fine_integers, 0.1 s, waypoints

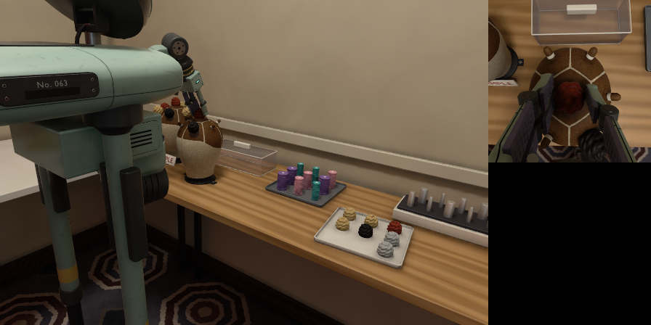R 679 243 269, 45 2 -89, 2 -100 -1, 37. Base. Camera -214 -633 518, 75 56 -34, 61 -79 3
67920,24280,26900,-30436,-257,-7295,3717,0,0,0

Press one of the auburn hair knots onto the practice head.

67916,24271,27099,-30554,-233,-7138,2560,22,55,-1
